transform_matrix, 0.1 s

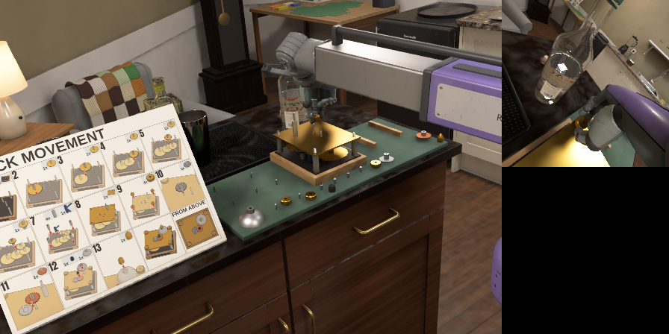R 786 263 102, 0 0 -100, 72 -69 0, 21, tips 15 30 122, 24 66 123, 6 65 124, -8 31 78, -18 32 70. Base. Camera -412 626 599, 88 -13 -45, -21 -97 -12
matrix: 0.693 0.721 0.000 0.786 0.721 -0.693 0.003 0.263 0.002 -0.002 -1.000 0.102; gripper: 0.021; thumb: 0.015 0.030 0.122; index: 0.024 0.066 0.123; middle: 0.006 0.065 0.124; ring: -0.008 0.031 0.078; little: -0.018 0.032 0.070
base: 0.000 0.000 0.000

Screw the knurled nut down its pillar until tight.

gripper: 0.005; thumb: 0.015 0.030 0.121; index: 0.024 0.061 0.123; middle: 0.006 0.065 0.123; ring: -0.008 0.031 0.077; little: -0.018 0.032 0.071
